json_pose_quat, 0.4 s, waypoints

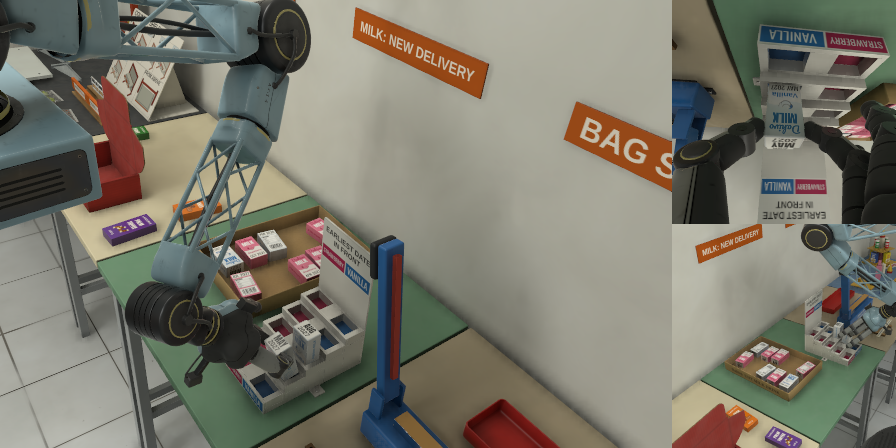R 433 -110 122, 70 -2 -71, 5 100 1, 41, tips 0 -33 176, 30 95 176, 0 31 178, -30 95 176. Camera -39 -698 925, 59 57 -57, 73 -67 8
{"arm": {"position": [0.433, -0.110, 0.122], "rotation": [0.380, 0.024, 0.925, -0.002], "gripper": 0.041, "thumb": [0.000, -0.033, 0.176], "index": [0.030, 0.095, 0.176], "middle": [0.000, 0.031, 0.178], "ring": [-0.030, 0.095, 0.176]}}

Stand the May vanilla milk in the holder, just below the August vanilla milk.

{"arm": {"position": [0.445, -0.111, 0.112], "rotation": [0.294, 0.028, 0.955, 0.005], "gripper": 0.026, "thumb": [0.000, -0.025, 0.174], "middle": [0.000, 0.018, 0.174]}}
